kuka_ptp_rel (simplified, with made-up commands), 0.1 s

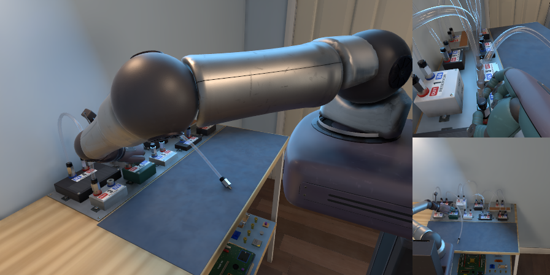R joints -53 91 -61 74 13 44 152, 662 16 77, 63 -28 -73, -37 -93 3, 13, tips 19 27 106, 18 66 107, 7 45 64, -10 43 56, -23 41 51. Torso joints 750. Base. Camera 82 497 451, 46 -79 -40, -87 -49 -3

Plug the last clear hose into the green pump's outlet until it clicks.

PTP_REL {A1 1.08, A2 -1.83, A3 0.80, A4 -0.37, A5 0.13, A6 1.42, A7 -2.00}
GRIP(13.8)
SET_index({index_x -1.0, index_y 0.8, index_z 0.0})
SET_middle({middle_x 0.0, middle_y 0.3, middle_z 1.2})
SET_ring({ring_x 0.1, ring_y 0.2, ring_z 2.6})
SET_little({little_x 0.0, little_y 0.3, little_z 2.1})
